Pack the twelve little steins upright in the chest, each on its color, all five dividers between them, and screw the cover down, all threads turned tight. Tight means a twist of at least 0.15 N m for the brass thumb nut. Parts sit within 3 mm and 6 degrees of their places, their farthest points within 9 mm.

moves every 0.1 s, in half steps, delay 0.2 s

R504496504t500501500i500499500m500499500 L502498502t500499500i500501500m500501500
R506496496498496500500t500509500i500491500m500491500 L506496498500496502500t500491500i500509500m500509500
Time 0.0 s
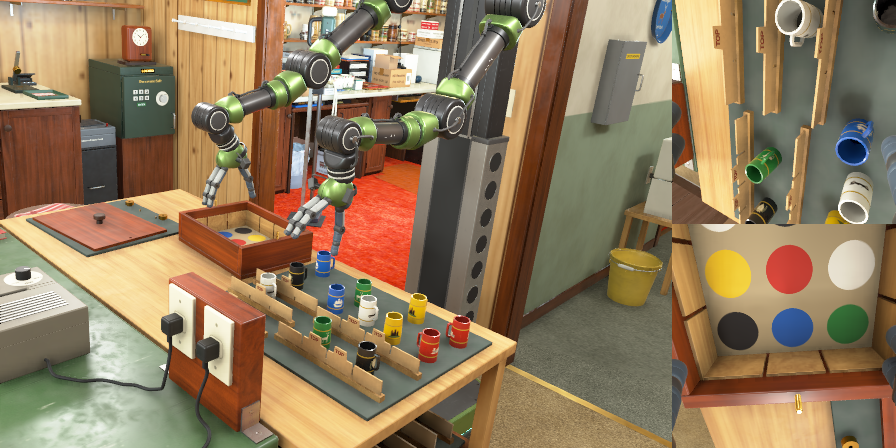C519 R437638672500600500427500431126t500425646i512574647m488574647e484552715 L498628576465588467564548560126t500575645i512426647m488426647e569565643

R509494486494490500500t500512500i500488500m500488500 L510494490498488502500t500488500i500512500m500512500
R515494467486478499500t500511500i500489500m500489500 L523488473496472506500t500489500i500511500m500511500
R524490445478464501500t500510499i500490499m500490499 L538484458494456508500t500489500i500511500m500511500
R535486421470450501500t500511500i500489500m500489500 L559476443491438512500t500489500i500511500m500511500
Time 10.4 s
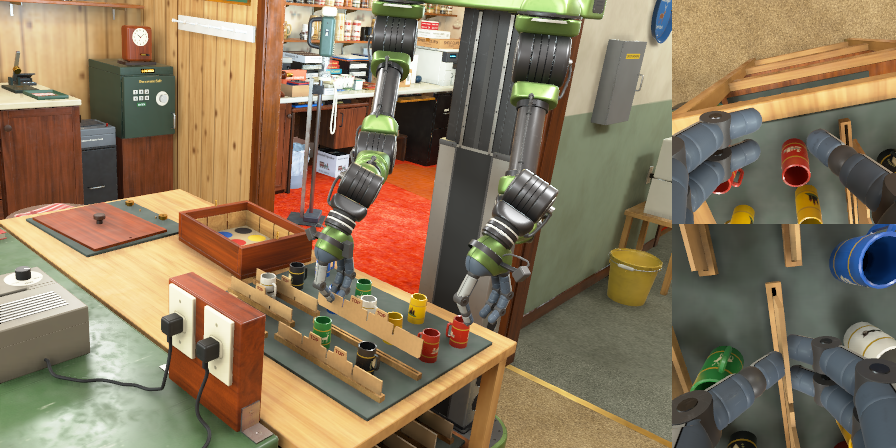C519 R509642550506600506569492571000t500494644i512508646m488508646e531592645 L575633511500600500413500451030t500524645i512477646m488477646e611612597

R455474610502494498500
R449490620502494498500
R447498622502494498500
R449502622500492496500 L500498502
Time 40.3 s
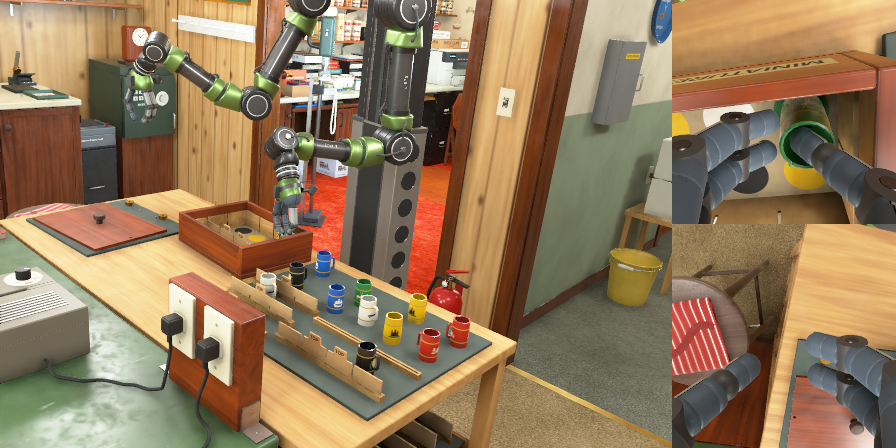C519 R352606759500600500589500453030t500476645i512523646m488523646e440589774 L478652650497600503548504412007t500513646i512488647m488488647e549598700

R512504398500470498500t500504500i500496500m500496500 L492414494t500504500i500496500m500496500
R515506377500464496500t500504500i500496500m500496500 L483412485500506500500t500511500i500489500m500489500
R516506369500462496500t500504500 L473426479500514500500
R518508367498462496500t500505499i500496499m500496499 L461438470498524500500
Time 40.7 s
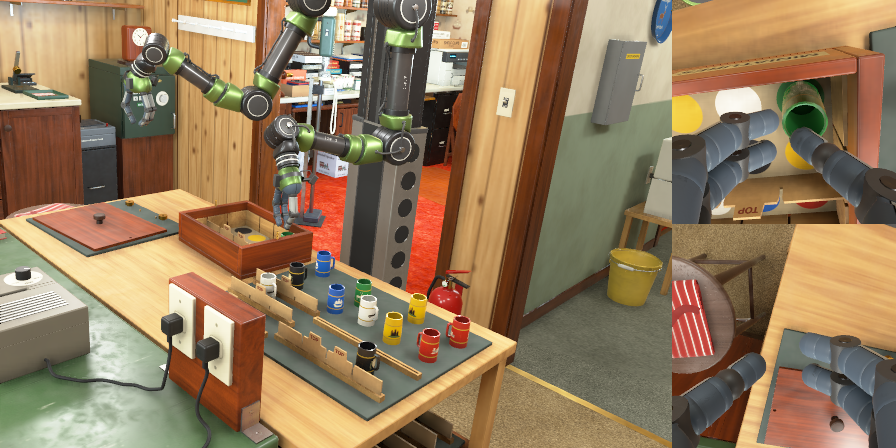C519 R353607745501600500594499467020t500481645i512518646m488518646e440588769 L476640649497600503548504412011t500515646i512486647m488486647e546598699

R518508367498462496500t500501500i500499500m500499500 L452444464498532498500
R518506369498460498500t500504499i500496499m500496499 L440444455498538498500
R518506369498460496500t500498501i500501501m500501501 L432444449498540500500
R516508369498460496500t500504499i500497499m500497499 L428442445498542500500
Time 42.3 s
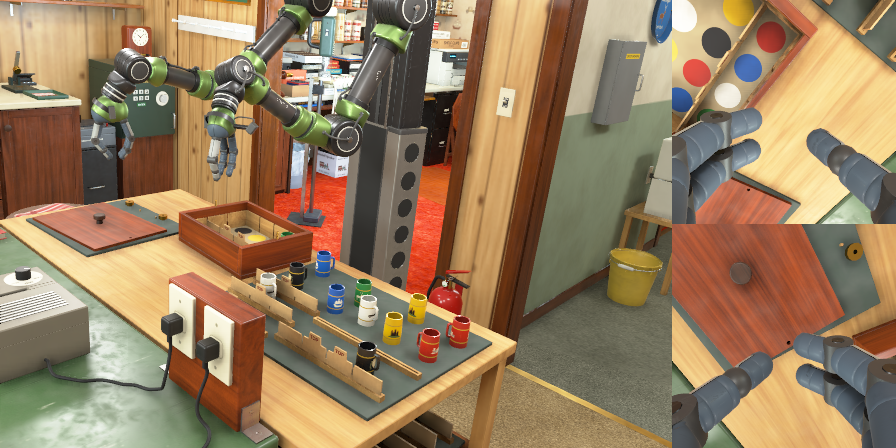C519 R361612667508600504589491544014t500484645i512515647m488515647e431567735 L438606621500600500476501403029t500524646i512477647m488477647e509589677

R500498502
hold
R500498502
R500498502
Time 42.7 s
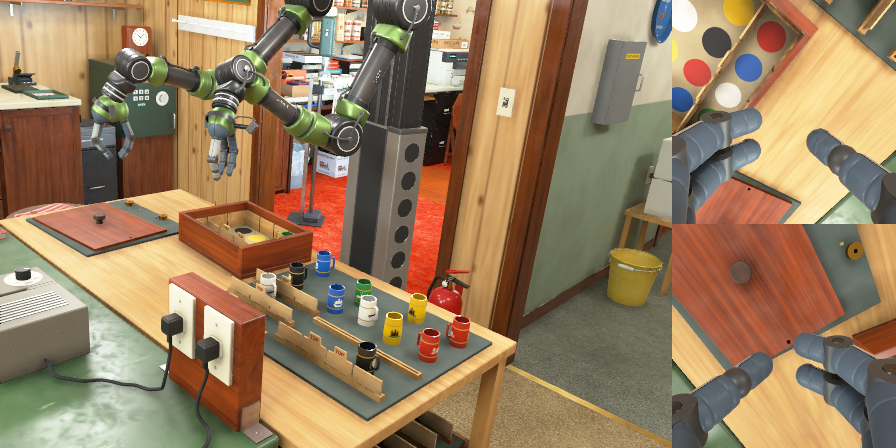C519 R361612667508600504589491544014t500484645i512515647m488515647e431567735 L438606621500600500476500403029t500524646i512477647m488477647e509589677

hold
hold
L500498502
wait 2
B500502501
B500507503
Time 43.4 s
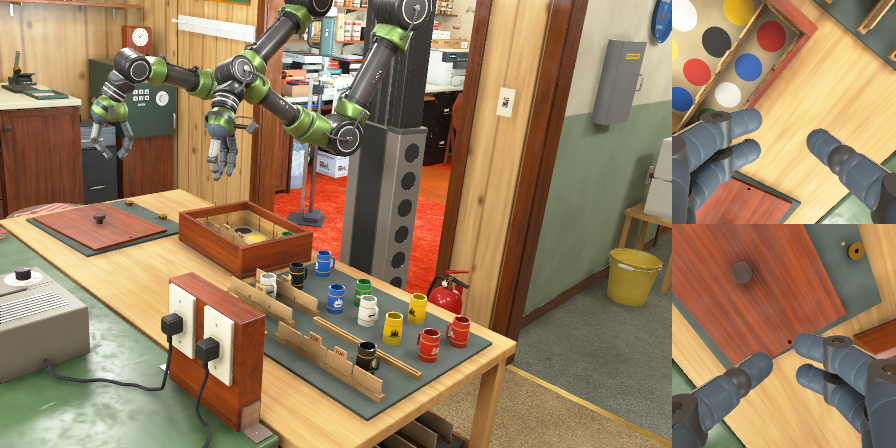C519 R361612667508600504590491544014t500484645i512515647m488515647e431567735 L438606621500600500476500403029t500524646i512477647m488477647e509589677

B500515505
B500522508
B499530512
B499537515
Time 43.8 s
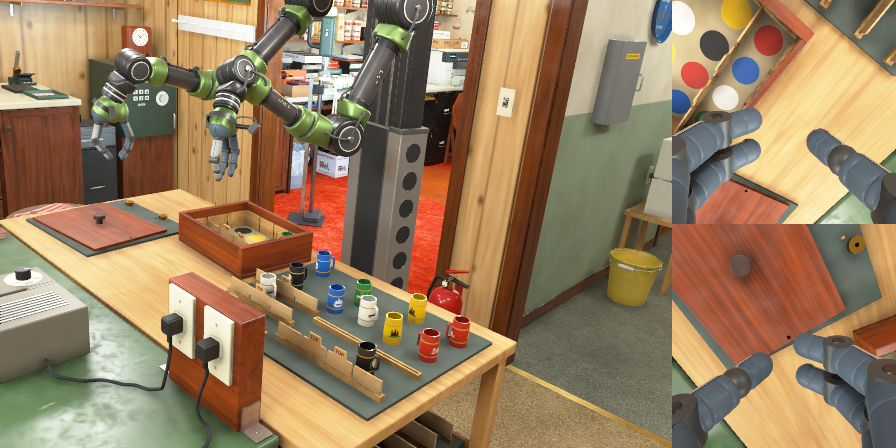C519 R363612663508600504589491545014t500484645i512515647m488515647e434567729 L441606618501600500477500403029t500524646i512477647m488477647e513589672

B499543517
B499548519
B499553521
B498557522
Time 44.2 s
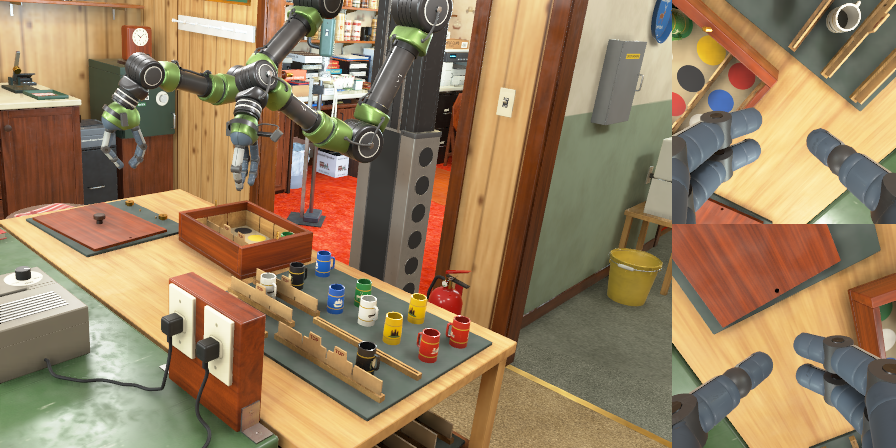C519 R379612640508600504587491549014t500484645i512515647m488515647e447567710 L459606599500600500482500402029t500524646i512477647m488477647e529589657

B498560524
B498563526
B498565526
B498566526
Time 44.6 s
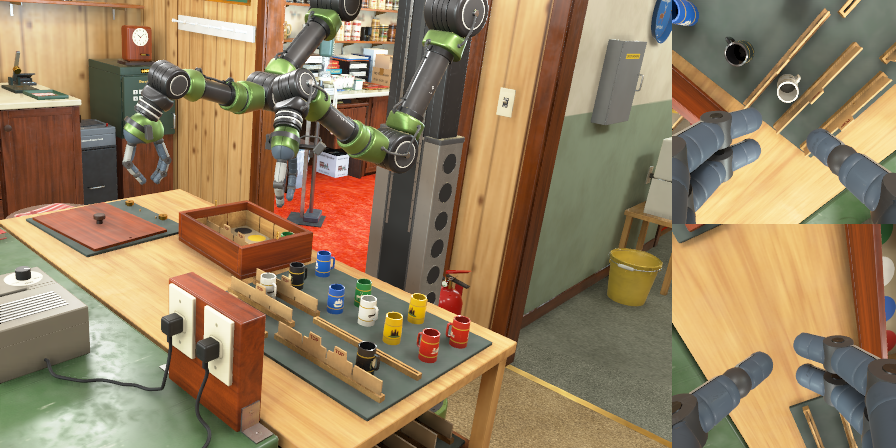C519 R403612611508600505583491555014t500484645i512515647m488515647e467567684 L486606575500600500489500401029t500524646i512477647m488477647e552589637

B498566526
B498565526
B498563525
B498560524
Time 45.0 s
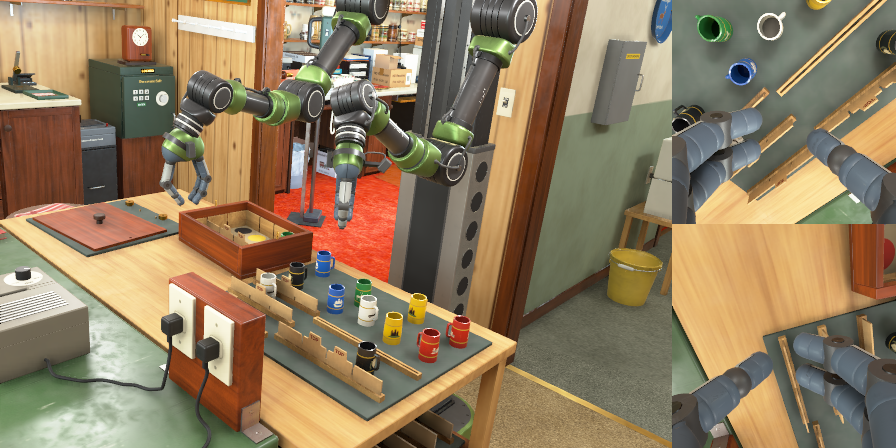C519 R434612578507600506578491561014t500484645i512515647m488515647e491567657 L519606549500600501497501400029t500524646i512477647m488477647e580589617

B498557523
R498498506 L500498506498500500500 B499553521
B499548519
L498498504 B499542517
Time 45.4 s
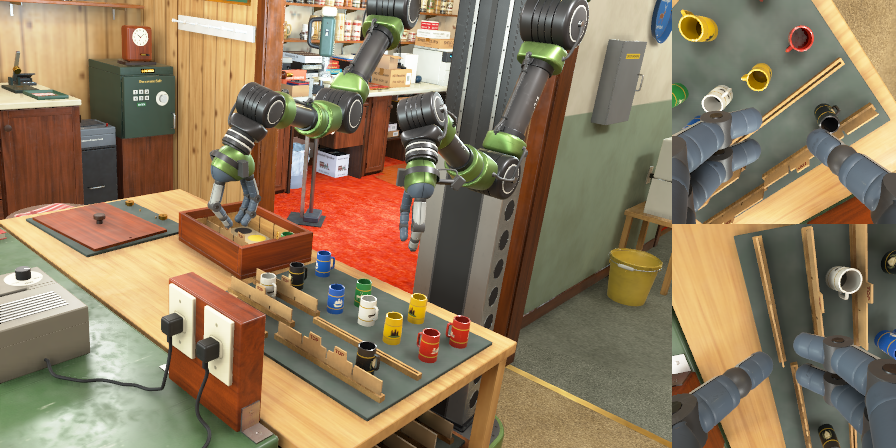C519 R463612551507600506574491567014t500484645i512515647m488515647e514567635 L551606529500600501504501400029t500524646i512477647m488477647e605589601

B499536515
B500529512
B500521508
B500514505
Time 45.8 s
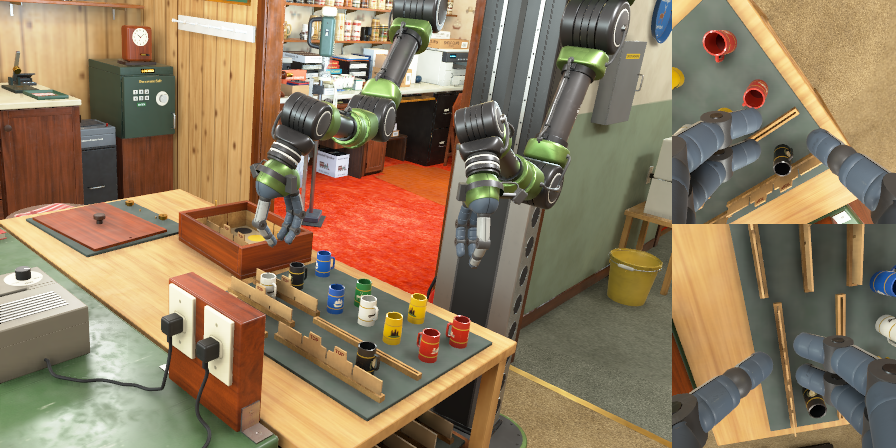C519 R484612534506600507570491570014t500484645i512515647m488515647e529567621 L573606516500600500509500400029t500524646i512477647m488477647e622589592

B500507503
hold
hold
hold
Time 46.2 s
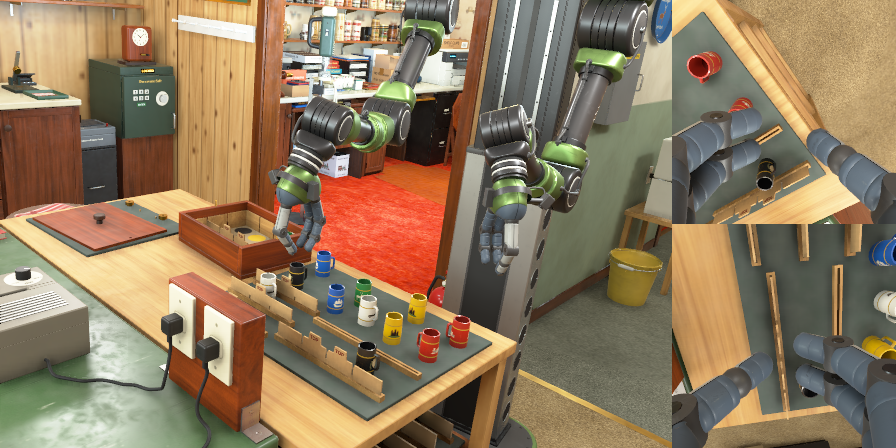C519 R490612529506600507569491571014t500484645i512515647m488515647e533567618 L579606513500600500511500401029t500524646i512477647m488477647e626589590

hold
hold
hold
R502504502 L502504502
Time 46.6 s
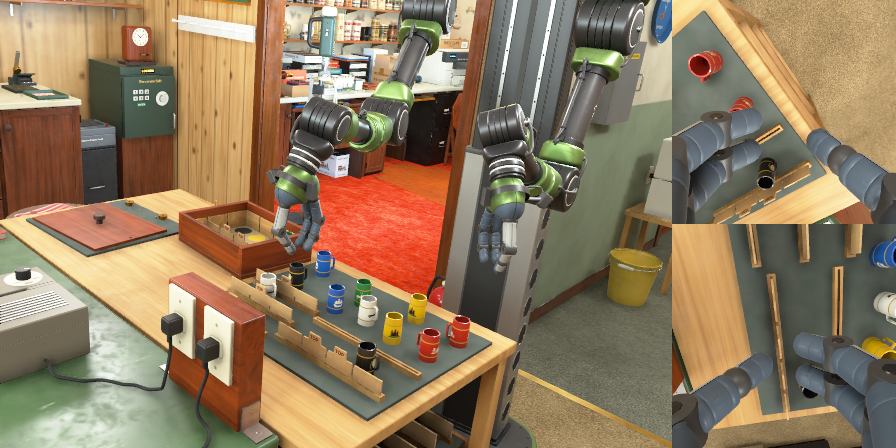C519 R490612530506600506569491571014t500484645i512515647m488515647e533567618 L578606513500600500511500401029t500524646i512477647m488477647e626589590

R500518504e498514496 L500518502e498516498
R500536504e498532496 L500534504e498534498
R500552504e498546496 L500552504e498548498
R500558502e498548498 L500558502e500552500
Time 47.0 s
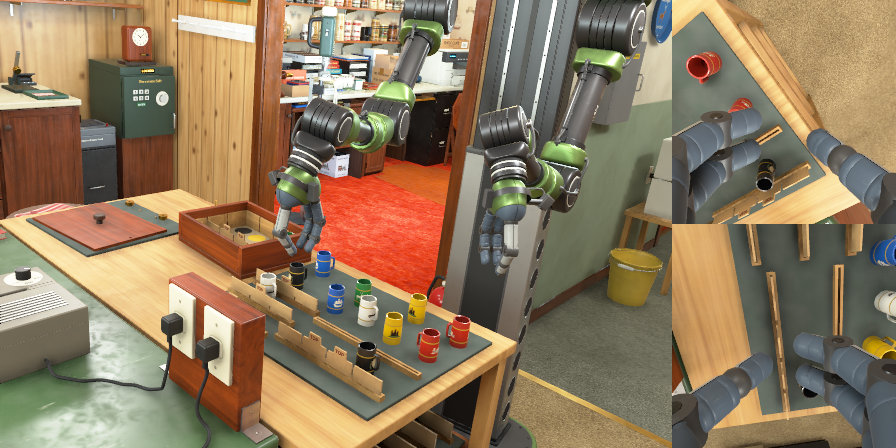C519 R490614530506600506569491571014t500484645i512515647m488515647e533570618 L579608513500600500511500401029t500524646i512477647m488477647e626592590

R502556502e498546498 L500558500e500550500
R502548502e498544496 L502550502e498548498
R502544502e498544496 L502546502e498548496
R500546502e498546496 L502546502e498548496
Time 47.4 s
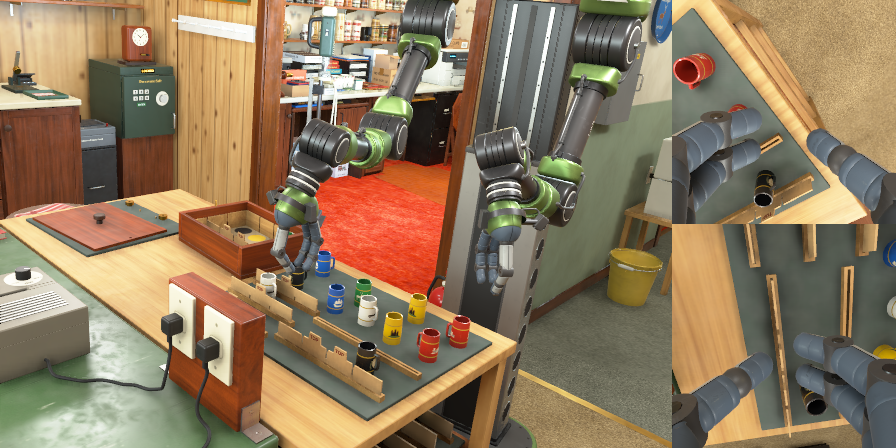C519 R490625530506600507569491571014t500484645i512515647m488515647e533579618 L579619513500600500511500401029t500524646i512477647m488477647e627601591

R500542502e498546496 L500542502e496548494
R500530502e498538496 L500528502e494540492
L500512502
hold
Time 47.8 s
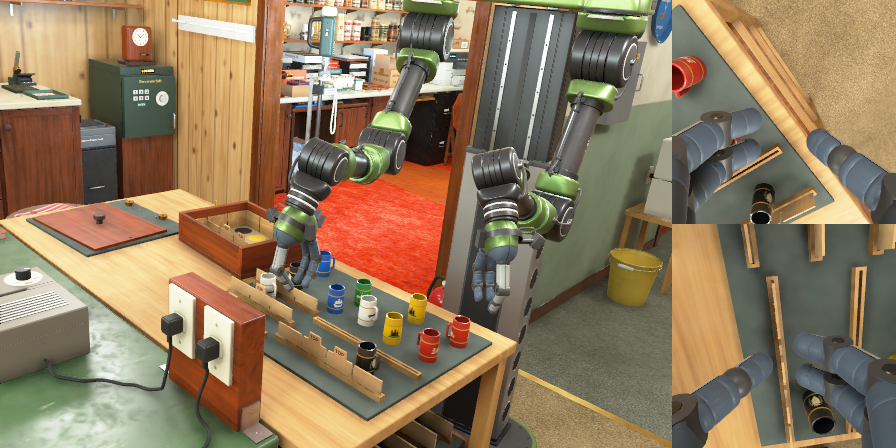C519 R490633530506600506569491571014t500484645i512515647m488515647e533588618 L579627513500600500511500401029t500524646i512477647m488477647e626610590

hold
hold
R502500504
hold
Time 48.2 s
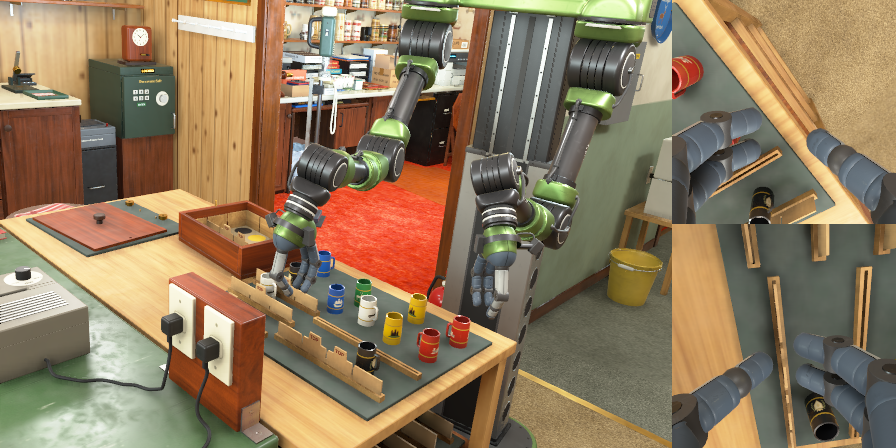C519 R490634530506600506569491571014t500484645i512515647m488515647e533589618 L579628513500600500511500401029t500524646i512477647m488477647e626611590

R500504502
R500516504
R502536504
R502562506
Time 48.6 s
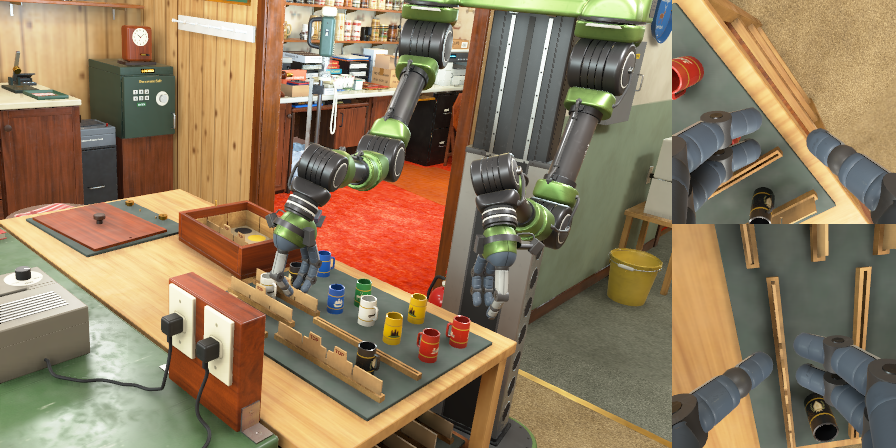C519 R490635530506600506569491571014t500484645i512515647m488515647e533589618 L579628513500600500511500401029t500524646i512477647m488477647e626611590

R500582506
R500590506
R500582504
R502562504
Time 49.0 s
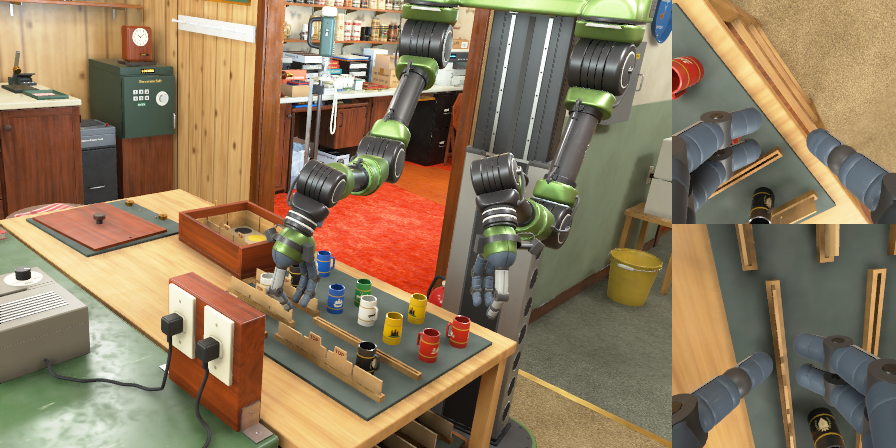C519 R490646530506600507569491571014t500484645i512515647m488515647e533590619 L579628513500600500511500401029t500524646i512477647m488477647e626611590

R502538502t500505500i500495500m500495500
R502518502
R502506502t500505500i500494500m500495500
Rt500505500i500494500m500494500
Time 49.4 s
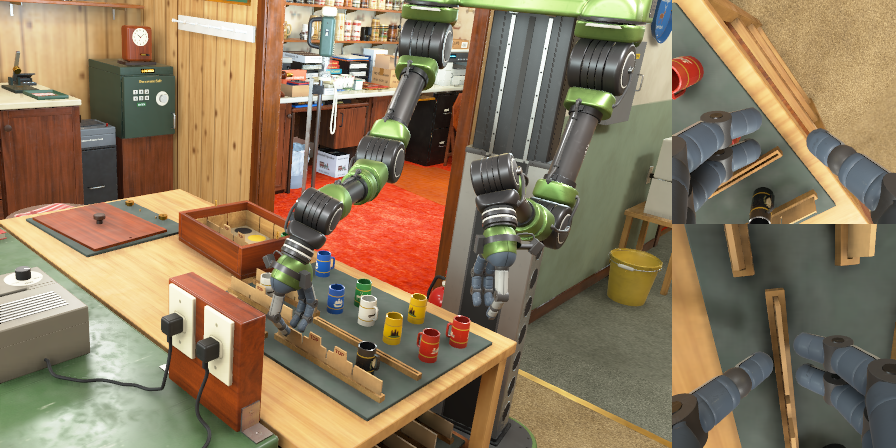C519 R490657530506600507569491571010t500486646i512513647m488513647e533589619 L579628513500600500511500401029t500524646i512477647m488477647e626611590

Rt500505500i500494500m500495500
R500498502t500505500i500495500m500495500
Rt500508496i500493497m500493497
Rt500518489i500486492m500486492
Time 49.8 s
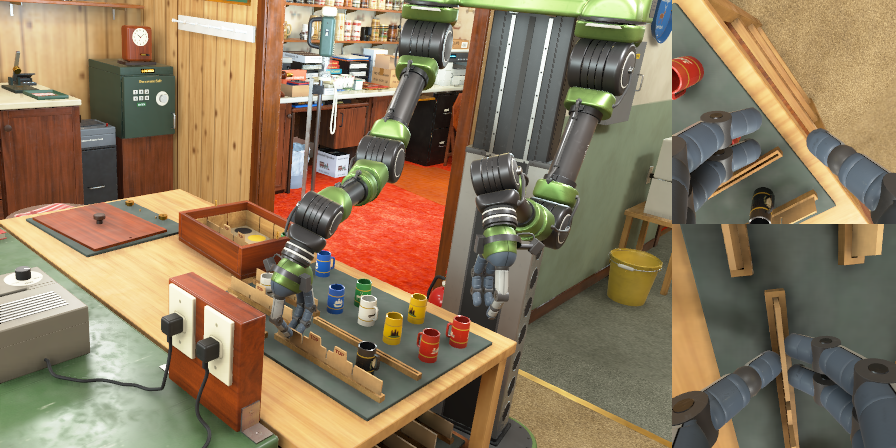C519 R490658530506600506569491571000t500491646i512508648m488508647e533589619 L579628513500600500511500401029t500524646i512477647m488477647e626611590

R502492504t500526483i500479488m500479488
R502476502t500524485m500480489
R502454502
R500430502
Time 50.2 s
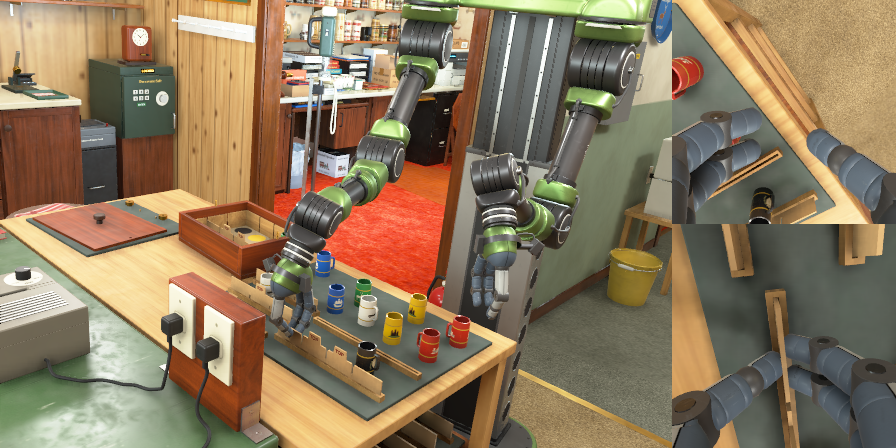C519 R490657530506600507569491571000t500493644i512507646m488507646e533590619 L579628513500600500511500401029t500524646i512477647m488477647e626611590

R502408504
R506390508
R523394523500496500500
R550422548500490500500
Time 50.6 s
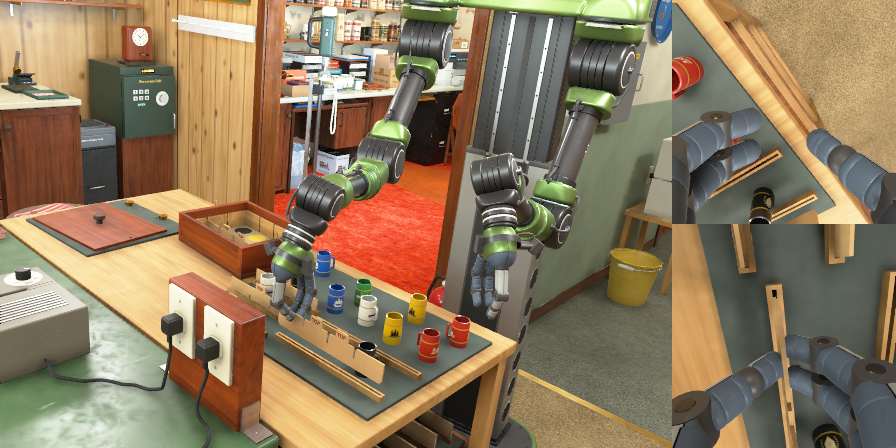C519 R490644530506600506569491571000t500493644i512507646m488507646e533590620 L579628513500600500511500401029t500524646i512477647m488477647e626611590

R575456573502486498500
R588482588502484498500
R594494592502484498500
R596502594502482498500
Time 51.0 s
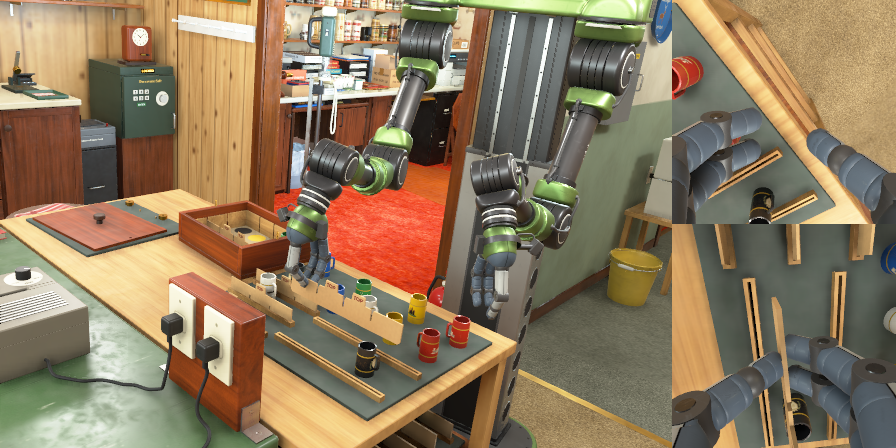C519 R499631539506600506565491575000t500493644i512507646m488507646e539600628 L579628513500600500511500401029t500524646i512477647m488477647e626611590

R596502594502482496500
R596504592502482496500
R594502592502484496500
R592504590502484498500
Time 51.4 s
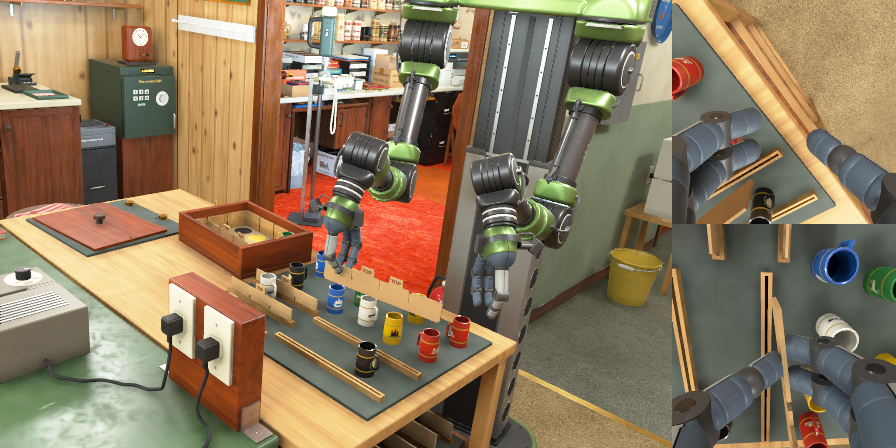C519 R516631555506600507557491582000t500493644i512507646m488507646e548610643 L579628513500600500511500401029t500524646i512477647m488477647e626611590

R583502580502486498500
R563502561502488498500
R540500540
R521500521
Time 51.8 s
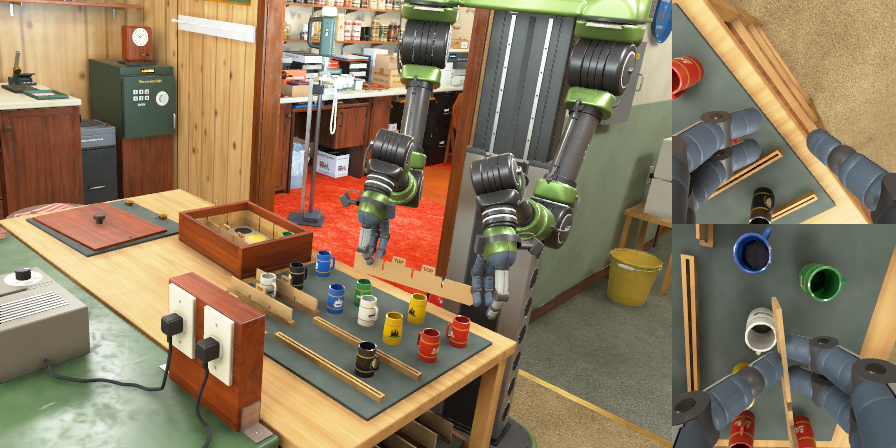C519 R532631570506599508549490587000t500493644i512507646m488507646e554616656 L579628513500600500511500401029t500524646i512477647m488477647e626611590

hold
R502500502
hold
hold
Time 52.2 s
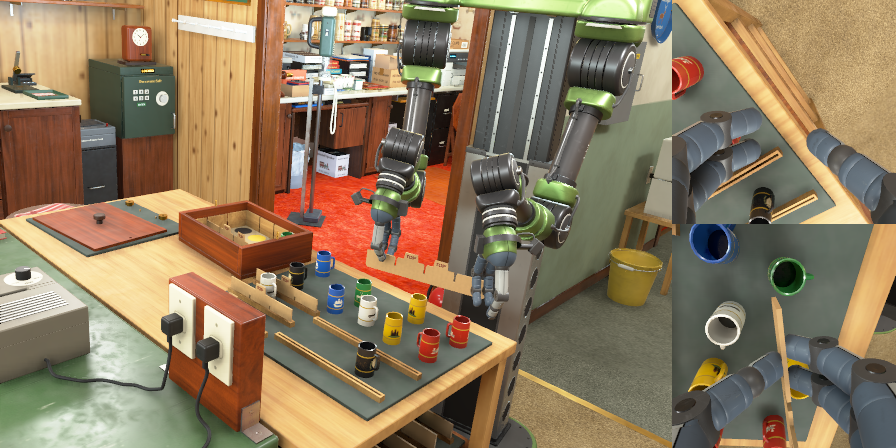C519 R536632574506599509547489588000t500493644i512507646m488507646e555617658 L579628513500600500511500401029t500524646i512477647m488477647e626611590

B500498499
B500492496
B499482491
B498472485
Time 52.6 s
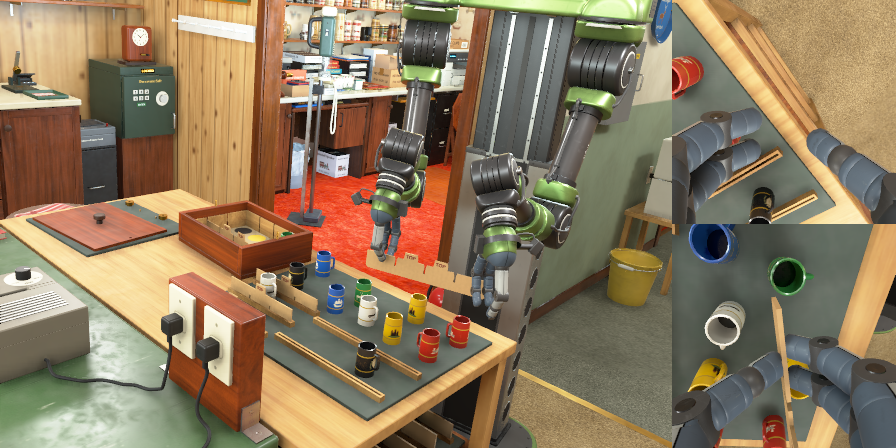C519 R535632574506599509547489588000t500493644i512507646m488507646e554617659 L578628513500600500510500401029t500524646i512477647m488477647e624611591

Rt500522487i500479488m500479489 B498463480
B498454476
B497447473
B496442470
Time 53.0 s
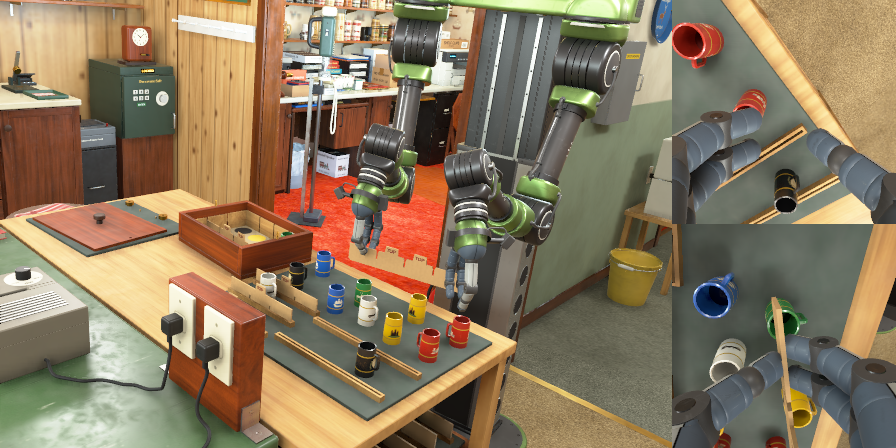C519 R520632586507599509551489585000t500493644i512506646m488507646e541617672 L560628523500600500505500400029t500524646i512477647m488477647e608611600

B496439467
B495435465
B495433464
B495433465
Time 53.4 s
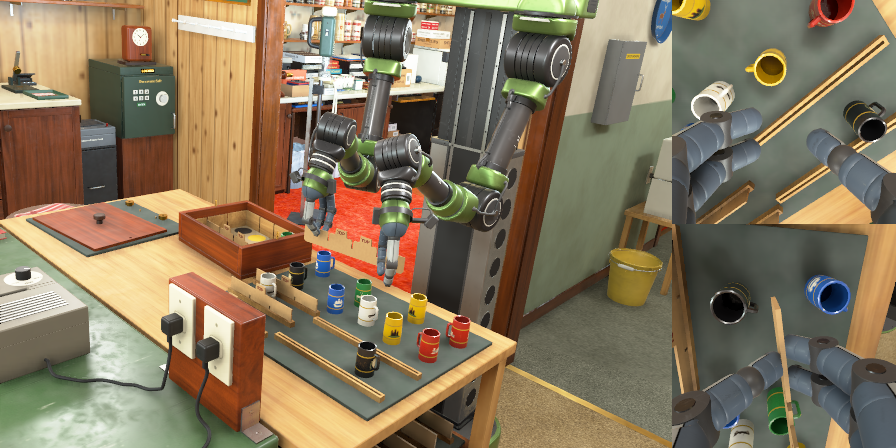C519 R492632612508599508559489580000t500493644i512506646m488507646e521617696 L526628546500600500496500400029t500524646i512477647m488477647e580611618

B496435466
B496438467
B496443469
B496448472
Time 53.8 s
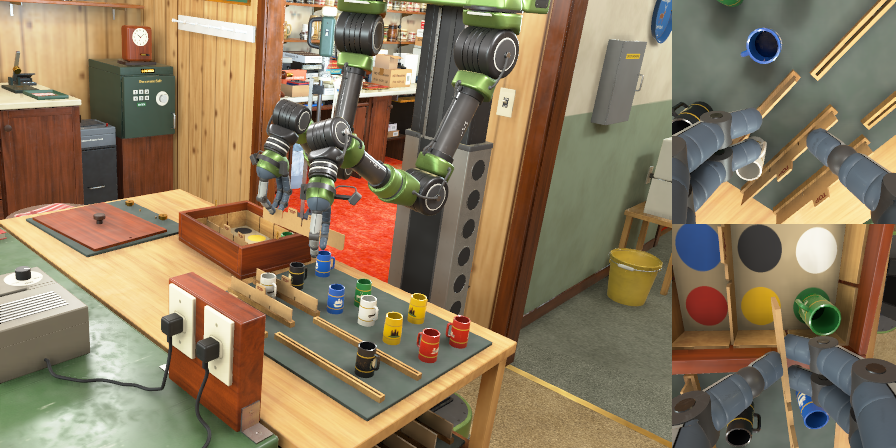C519 R464632645509599507567489573000t500493644i512506646m488507646e502617725 L490628575500600500485500401029t500524646i512477647m488477647e553611641

B497455476
B498463480
B499472485
B499481490
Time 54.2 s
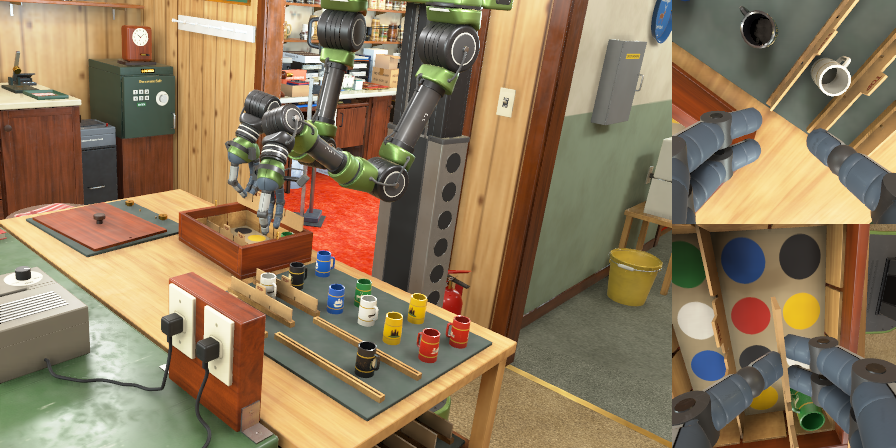C519 R445632671509599506573489567000t500493644i512506646m488507646e491617746 L466627600500600499477499403029t500524646i512477647m488477647e535611658

B500491495
hold
hold
hold
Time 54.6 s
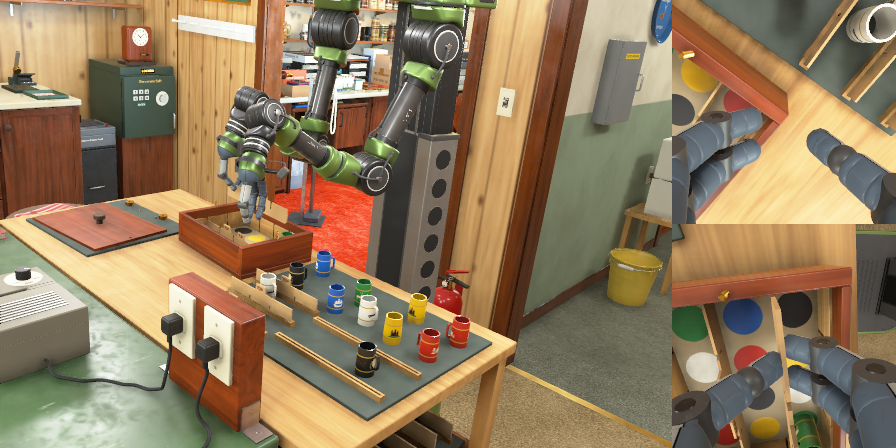C519 R440632680509599506575489565000t500493644i512506646m488507646e488617751 L458628608500600499475500403029t500524646i512477647m488477647e530611663

hold
hold
hold
hold
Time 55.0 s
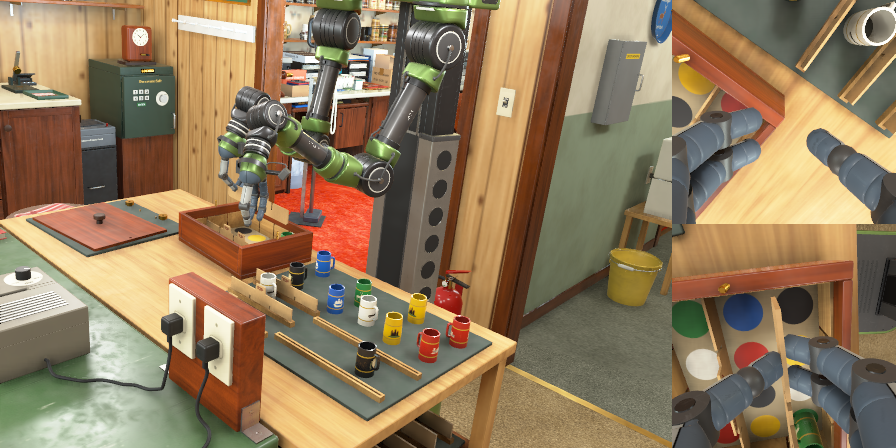C519 R440632679509599507575489566000t500493644i512506646m488507646e488617751 L459628607500600500475500403029t500524646i512477647m488477647e531611662

hold
hold
R502510498
R500520496500500498500
